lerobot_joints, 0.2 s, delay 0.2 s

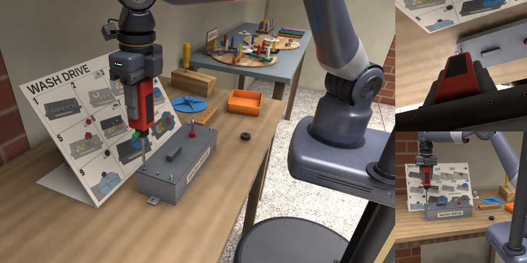R joints -45 46 48 0 85 45, 467 411 227, 1 0 -100, 0 -100 0, 42. Torso joints 496. Base. Camera 154 855 493, 33 -79 -51, -91 -41 4
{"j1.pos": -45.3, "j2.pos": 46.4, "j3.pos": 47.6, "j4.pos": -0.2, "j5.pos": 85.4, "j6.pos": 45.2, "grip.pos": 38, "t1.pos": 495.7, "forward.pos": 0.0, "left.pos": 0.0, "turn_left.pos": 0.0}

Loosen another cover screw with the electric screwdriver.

{"j1.pos": -45.3, "j2.pos": 46.7, "j3.pos": 48.4, "j4.pos": -0.3, "j5.pos": 84.5, "j6.pos": 45.2, "grip.pos": 29, "t1.pos": 495.0, "forward.pos": 0.1, "left.pos": -0.1, "turn_left.pos": 0.0}
